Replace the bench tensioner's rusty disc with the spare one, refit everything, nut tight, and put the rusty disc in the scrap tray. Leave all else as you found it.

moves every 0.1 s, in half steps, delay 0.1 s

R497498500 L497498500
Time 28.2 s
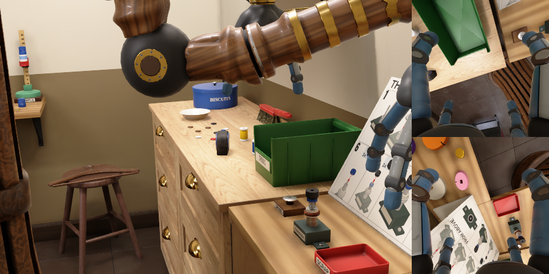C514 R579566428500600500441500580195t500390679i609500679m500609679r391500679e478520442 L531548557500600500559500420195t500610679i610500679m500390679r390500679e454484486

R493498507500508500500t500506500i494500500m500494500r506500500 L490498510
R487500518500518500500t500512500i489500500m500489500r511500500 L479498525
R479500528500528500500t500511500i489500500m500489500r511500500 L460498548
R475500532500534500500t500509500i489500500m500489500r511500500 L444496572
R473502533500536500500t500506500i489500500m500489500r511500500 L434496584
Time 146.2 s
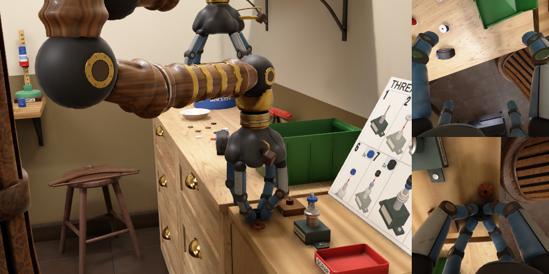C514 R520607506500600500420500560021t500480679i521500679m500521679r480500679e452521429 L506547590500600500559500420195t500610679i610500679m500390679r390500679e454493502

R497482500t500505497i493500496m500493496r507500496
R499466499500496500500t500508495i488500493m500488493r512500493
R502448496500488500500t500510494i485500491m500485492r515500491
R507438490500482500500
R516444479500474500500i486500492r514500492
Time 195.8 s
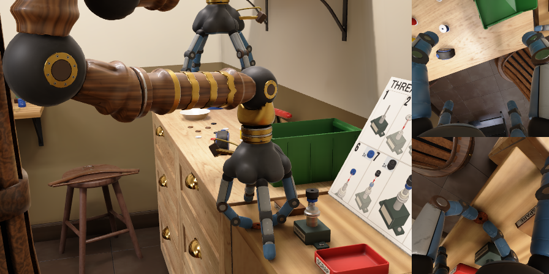C514 R520611493500600499600500505021t500480663i639500664m500521663r365500667e441520429 L506547590500600500559500420195t500610679i610500679m500390679r390500679e454493502

R497442500501496499500
R497412500500494500500r500500499
R501400499500492500500r501500501
R503408494499490501500
R513434479499486501500
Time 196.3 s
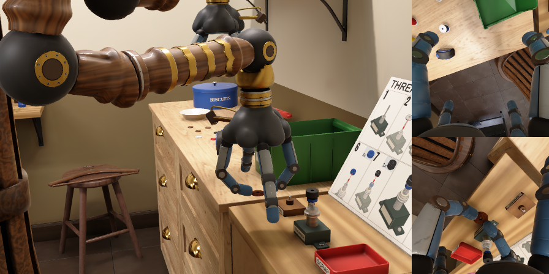C514 R520591493501600500599499511021t500480663i639500664m500521663r366500667e439519427 L506547590500600500559500420195t500610679i610500679m500390679r390500679e454493502

R533462456499480501500
R549484435500476500500
R559494420500470500500
R564498413500466500500
R566498413497466500500
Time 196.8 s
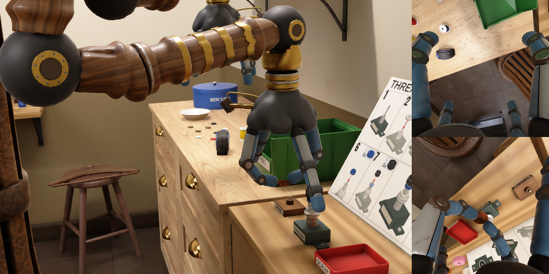C514 R532584477500600501594500533021t500480663i639500664m500521663r367500668e440519426 L506547590500600500559500420195t500610679i610500679m500390679r390500679e454493502

R566498413499468499500
R565498414499468499500
R559502420499470499500
R549506432499474499500
R535524453499480499500
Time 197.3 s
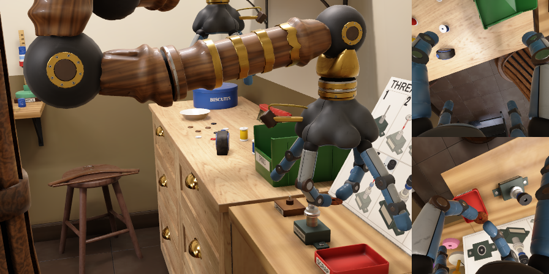C514 R551585452499600501579500562021t500480663i639500664m500521663r367500668e449521430 L506547590500600500559500420195t500610679i610500679m500390679r390500679e454493502

R518548475497486497500
R506554492497492497500
R499542499499496499500
R497522500499498499500
R497508500
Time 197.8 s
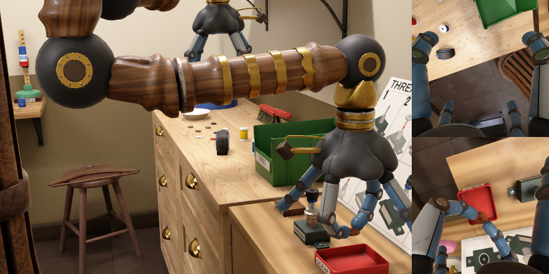C514 R554596449499600500573500568021t500480663i639500664m500521663r367500668e451521430 L506547590500600500559500420195t500610679i610500679m500390679r390500679e454493502

R496500501
hold
hold
R500514500
R503530500
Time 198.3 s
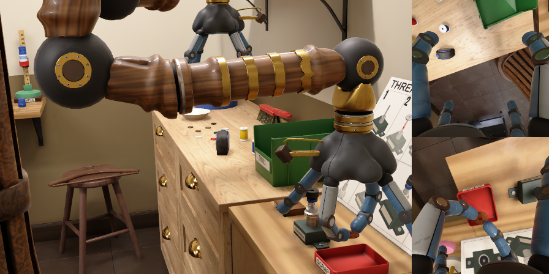C514 R554597449500600500573500568021t500480663i639500664m500521663r367500668e451521430 L506547590500600500559500420195t500610679i610500679m500390679r390500679e454493502

R504536499
R501536499
R499528499
R497516500
R499506501
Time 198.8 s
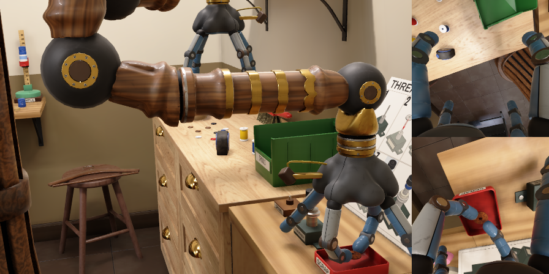C514 R555606448500600500573500568021t500480663i639500664m500521663r367500668e453521431 L506547590500600500559500420195t500610679i610500679m500390679r390500679e454493502

hold
hold
R497498500t500502498i500500499m500496497
Rt500501499m500499499
Rt500499500i501500500m500501500
Rt500499500m500502500
